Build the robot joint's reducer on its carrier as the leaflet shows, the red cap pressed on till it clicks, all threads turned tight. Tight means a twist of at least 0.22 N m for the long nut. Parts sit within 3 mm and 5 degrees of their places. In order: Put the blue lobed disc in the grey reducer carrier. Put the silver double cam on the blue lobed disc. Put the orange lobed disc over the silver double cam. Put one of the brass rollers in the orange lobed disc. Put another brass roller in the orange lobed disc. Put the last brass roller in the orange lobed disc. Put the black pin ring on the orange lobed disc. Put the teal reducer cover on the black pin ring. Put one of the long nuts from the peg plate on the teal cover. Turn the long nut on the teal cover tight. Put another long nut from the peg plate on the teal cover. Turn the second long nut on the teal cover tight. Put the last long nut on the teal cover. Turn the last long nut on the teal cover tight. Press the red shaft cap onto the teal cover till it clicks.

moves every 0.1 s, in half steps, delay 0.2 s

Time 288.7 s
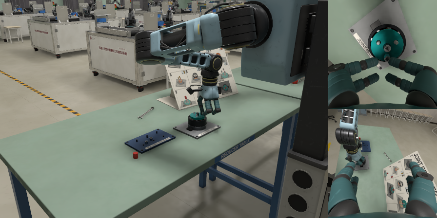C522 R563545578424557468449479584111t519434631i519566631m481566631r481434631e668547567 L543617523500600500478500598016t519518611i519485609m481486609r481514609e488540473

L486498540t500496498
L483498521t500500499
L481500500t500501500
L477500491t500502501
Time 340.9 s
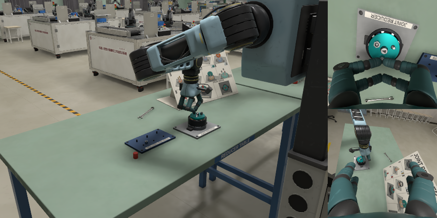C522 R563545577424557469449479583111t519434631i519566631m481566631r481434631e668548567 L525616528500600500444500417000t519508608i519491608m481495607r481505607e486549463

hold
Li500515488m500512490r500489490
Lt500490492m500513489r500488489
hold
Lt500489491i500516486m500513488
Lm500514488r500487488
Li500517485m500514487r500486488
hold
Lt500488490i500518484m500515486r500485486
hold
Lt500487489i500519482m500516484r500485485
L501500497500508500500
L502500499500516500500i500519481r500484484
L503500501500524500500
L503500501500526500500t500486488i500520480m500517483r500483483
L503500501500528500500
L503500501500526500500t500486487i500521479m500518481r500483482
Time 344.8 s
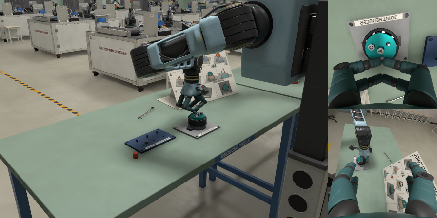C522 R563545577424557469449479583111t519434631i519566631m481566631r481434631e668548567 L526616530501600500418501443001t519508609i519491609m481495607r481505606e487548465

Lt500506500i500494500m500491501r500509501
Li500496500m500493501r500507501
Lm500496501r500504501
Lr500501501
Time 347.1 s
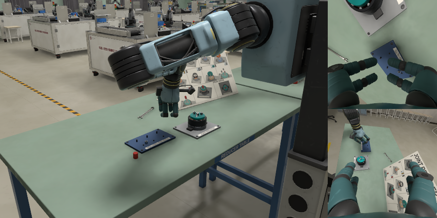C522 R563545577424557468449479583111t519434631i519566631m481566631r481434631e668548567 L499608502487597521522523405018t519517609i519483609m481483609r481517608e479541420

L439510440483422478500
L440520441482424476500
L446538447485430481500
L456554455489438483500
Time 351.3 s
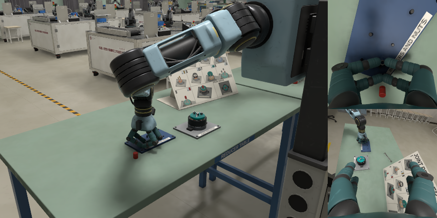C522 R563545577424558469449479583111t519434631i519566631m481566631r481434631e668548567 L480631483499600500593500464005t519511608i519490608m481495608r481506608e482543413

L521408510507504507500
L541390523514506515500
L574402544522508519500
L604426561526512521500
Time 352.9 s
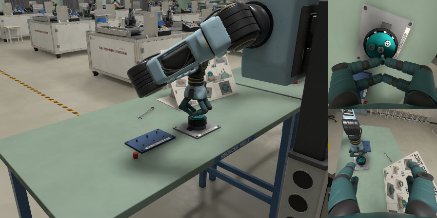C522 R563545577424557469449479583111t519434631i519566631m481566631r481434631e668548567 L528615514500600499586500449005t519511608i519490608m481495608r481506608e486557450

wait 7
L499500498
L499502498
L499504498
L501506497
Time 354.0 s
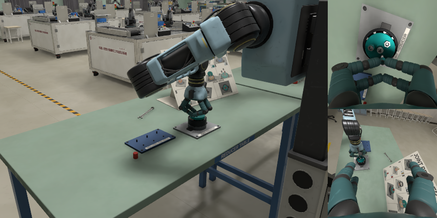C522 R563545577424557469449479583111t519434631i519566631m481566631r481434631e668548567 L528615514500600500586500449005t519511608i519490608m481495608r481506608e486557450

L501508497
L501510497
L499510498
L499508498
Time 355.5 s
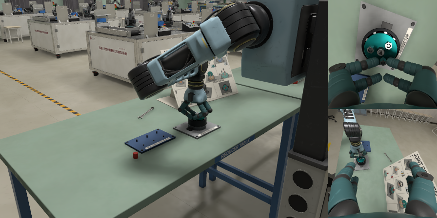C522 R563545577424557469449479583111t519434631i519566631m481566631r481434631e668548567 L528618515500600500586500449012t519514608i519487608m481492608r481510608e487558450

Li500499501r500503501
Lt500500501r500502501
Lt500501501m500499501
hold
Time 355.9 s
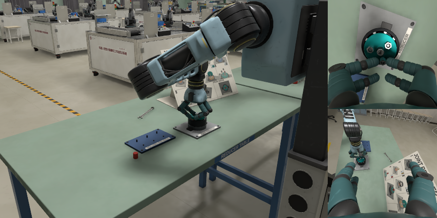C522 R563545577424557469449479583111t519434631i519566631m481566631r481434631e668548567 L528618515500600500586500449012t519514609i519486609m481486608r481513609e487558450

hold
L493496504501486502500e498494504
L488494508503472501500
L488494496502462499500
L489498483500460500500t500498499
L484500479500470500500
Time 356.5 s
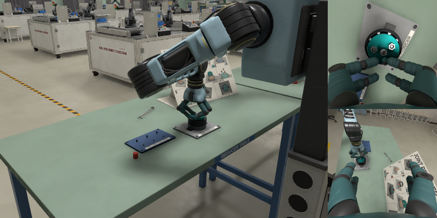C522 R564545577424557469449479583111t519434631i519566631m481566631r481434631e668547567 L527617515500600500590500457015t519517610i519486609m481486609r481514609e487558450

L484500482t500495497
L510500482
L538500482t500494497
L543500489t500496498
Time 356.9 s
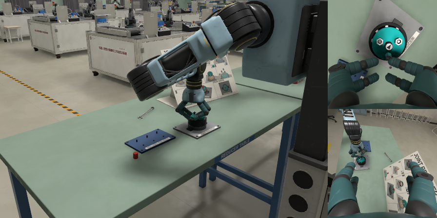C522 R564545577424557469449479583111t519434631i519566631m481566631r481434631e668547567 L526617512500600501596501472015t519517610i519486609m481486609r481514609e486558447

L529498500t500499500
L515498512t500502501
L506498520
L489500524i500503499
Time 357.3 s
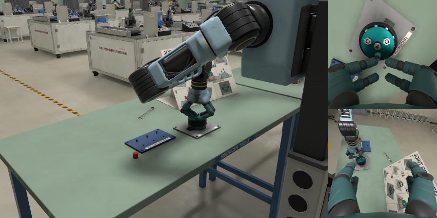C522 R563545577424557469449479583111t519434631i519566631m481566631r481434631e668547567 L531617511499600500596501472012t519512608i519484610m481486609r481514609e488560448

L471500521i500504498
L467500505i500504498
L474498486
L477500479i500500499
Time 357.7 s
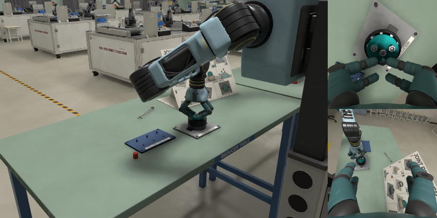C522 R563545577424557469449479584111t519434631i519566631m481566631r481434631e668547567 L528617515500600500596500472013t519514609i519485609m481486609r481514609e488560450

L480500480i500499500
L505502482t500496498e497498495
L536500481t500495498e504506507
L544500490
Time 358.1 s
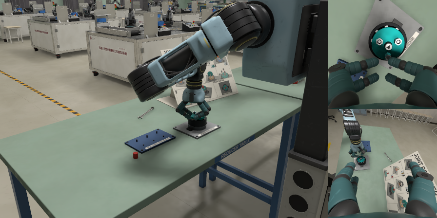C522 R564545577424557469449479583111t519434631i519566631m481566631r481434631e668547567 L526617512500600501596500472015t519517610i519486609m481486609r481514609e487559447

L529498500t500499500
L515498512t500501500
L506498520i500501500
L488500525i500503499
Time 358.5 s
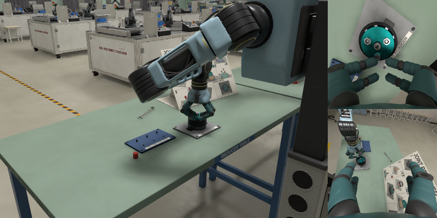C522 R563545577424557469449479583111t519434631i519566631m481566631r481434631e668548567 L531617511499600500596501472013t519513609i519484609m481486609r481514609e487560448

L471500521
L467500505i500505498
L474498486i500502499
L477500479i500500501
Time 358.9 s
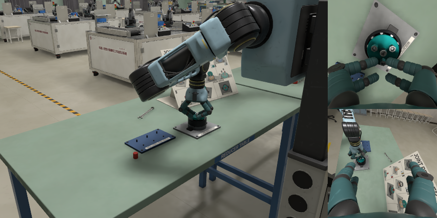C522 R563545577424557469449479584111t519434631i519566631m481566631r481434631e668548567 L528617515500600500596500472013t519514609i519485609m481486609r481514609e488560450

L480502480i500499500
L504502481t500496498
L536500481t500495498
L544500490
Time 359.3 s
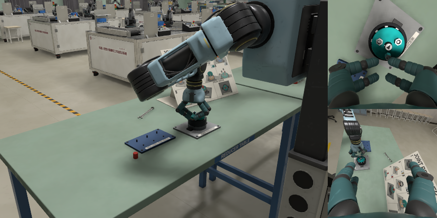C522 R564545577424557469449479583111t519434631i519566631m481566631r481434631e668547567 L526617513500600500596500472015t519517610i519486609m481486609r481514609e486559447

L530498502t500499500
L515498512t500501500
L508500519i500501500
L489500524i500503499
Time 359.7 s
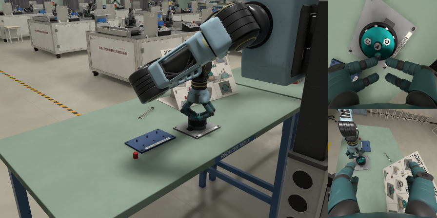C522 R563545577424557469449479583111t519434631i519566631m481566631r481434631e668548567 L531617511499600500596501472013t519513609i519484609m481486609r481514609e488560448

L471500521
L467498505i500505499e487484492
L474498486i500502500
L477500479t500499500i500500499
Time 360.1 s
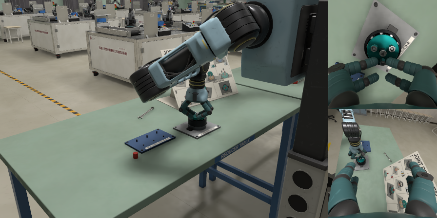C522 R563545577424557469449479584111t519434631i519566631m481566631r481434631e668548567 L529617515500600500596500472013t519514609i519485609m481486609r481514609e488560450

L480502480t500497499i500499500
L506502480t500496498
L536500481t500495498
L543500489t500496498
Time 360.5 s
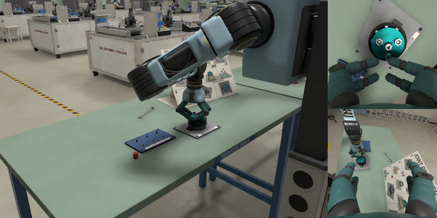C522 R564545577424557469449479583111t519434631i519566631m481566631r481434631e668547567 L526617512500600501596501472015t519517610i519486609m481486609r481514609e486558447

L530498502t500499500
L515498512t500501500
L506500520
L488500525
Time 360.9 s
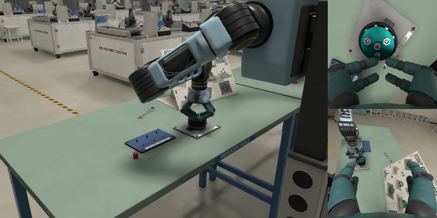C522 R563545577424557469449479583111t519434631i519566631m481566631r481434631e668548567 L531617511499600500596501472013t519513609i519484610m481486609r481514609e488560448

L471500521i500504498
L467498505i500504498
L474498486i500502499
L477500479t500499500i500501500
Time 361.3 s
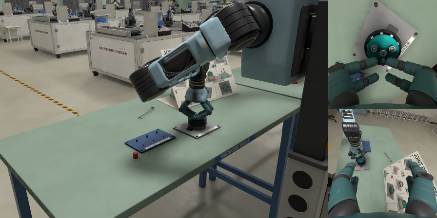C522 R563545577424557469449479584111t519434631i519566631m481566631r481434631e668548567 L528617515500600500596500472013t519514609i519485609m481486609r481514609e488560450

L480502480t500497499i500499500
L505502482t500496498
L536500481t500495498
L544500490
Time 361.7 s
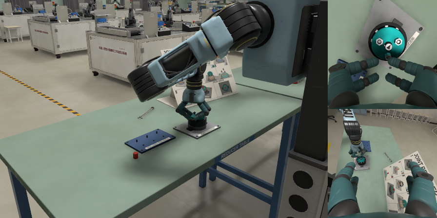C522 R564545577424557469449479583111t519434631i519566631m481566631r481434631e668547567 L526617512500600501596500472015t519517610i519486609m481486609r481514609e487559447

L529498500t500499500e506504517
L515498512t500501500e504500521
L510498520i500502500e505500526
L509500518
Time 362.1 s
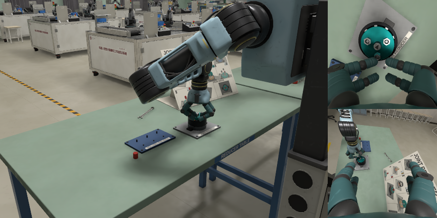C522 R563545577424557469449479583111t519434631i519566631m481566631r481434631e668548567 L531617511499600500596501472012t519513609i519484609m481486609r481514609e488560448

hold
Li500506498
Li500507497
Li500508496
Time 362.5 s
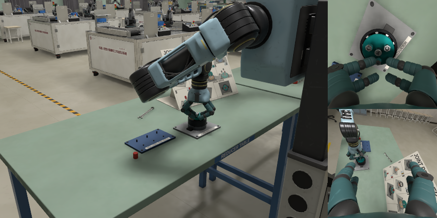C522 R563545577425558469449479583111t519434631i519566631m481566631r481434631e668548567 L531617514500600500596500473016t519514609i519481611m481486609r481514609e488560451

hold
L493498500i500509495
L473498506i500509495
L465498501i500509495
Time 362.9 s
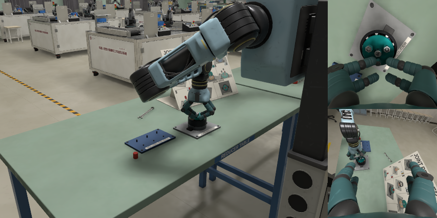C522 R563545577425558469449479583111t519434631i519566631m481566631r481434631e668548567 L531617514500600500596500473016t519514609i519482611m481486609r481514609e488560451

L469500489i500506496
L475500480i500499501
L474502481i500496502
L491502482i500495503
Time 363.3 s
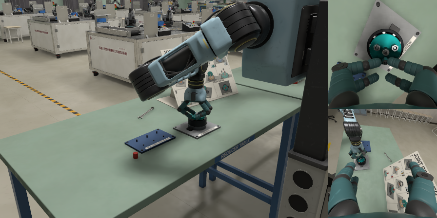C522 R564545577424557469449479584111t519434631i519566631m481566631r481434631e668548567 L528617514500600500596500472010t519517610i519491606m481486609r481514609e487559449

L524502482t500496499
L543500486t500496499
L537498495t500499499
L522498507t500501500
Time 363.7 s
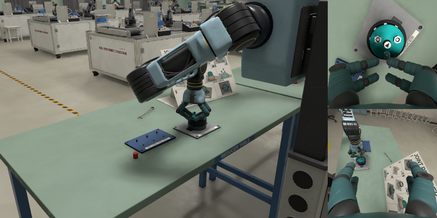C522 R563545577425558469449479583111t519434631i519566631m481566631r481434631e668548567 L528617511500600501596500472012t519514609i519486609m481486609r481514609e487559447

L511500517
L498500523
L478500524i500503498
L468500514i500504498
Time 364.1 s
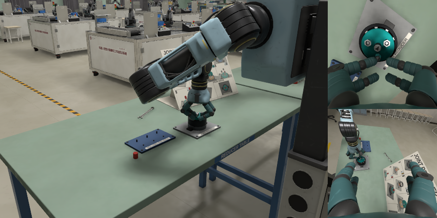C522 R563545577425558469449479583111t519434631i519566631m481566631r481434631e668548567 L531617512500600501596500473016t519514609i519482611m481486609r481514609e488561449

L471498495
L476498482i500501500
L475500480
L491502482t500496498e492492488
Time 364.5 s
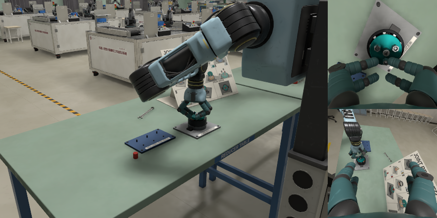C522 R564545578424557469449479584111t519434631i519566631m481566631r481434631e668548567 L528617515500600500596500472015t519517610i519486609m481486609r481514609e488560449

L523500480t500495498
L542500484t500495498
L537498495t500498499
L522500507t500501500
